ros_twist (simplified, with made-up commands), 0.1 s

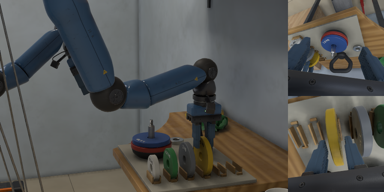R 517 -336 114, 0 0 -100, -87 50 0, 34. L 439 91 238, 17 -41 -90, 89 45 -3, 94. Base. Camera -609 -1187 580, 70 68 -22, 70 -72 -1

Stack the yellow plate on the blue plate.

right_twist: {linear: {x: 0.001, y: -0.008, z: -0.004}, angular: {x: 0.00, y: 0.00, z: 0.00}}
right_gripper: {position: 0.034}
left_twist: {linear: {x: 0.000, y: 0.000, z: 0.000}, angular: {x: 0.00, y: 0.00, z: 0.00}}
left_gripper: {position: 0.094}
cmd_vel: {linear: {x: 0.000, y: 0.000}, angular: {z: 0.00}}
